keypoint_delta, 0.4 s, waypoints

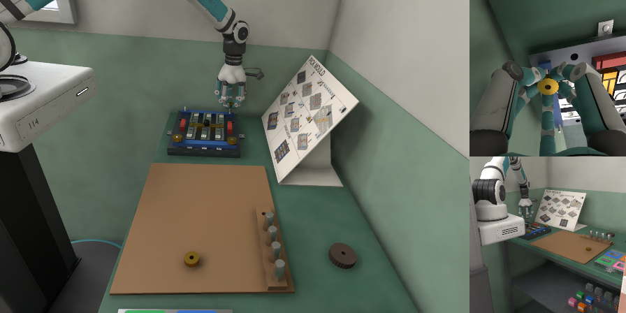R 16 421 971, 0 100 -1, -90 0 -45, 23, tips 0 -19 146, 19 -6 146, 12 16 146, -11 16 146, -18 -6 146. Base. Camera 502, 4 56 83, 100 -8 0

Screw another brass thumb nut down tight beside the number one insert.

R501503505486500496513500507t500518489i475509483m482481483r517480483l525508483 B499500500
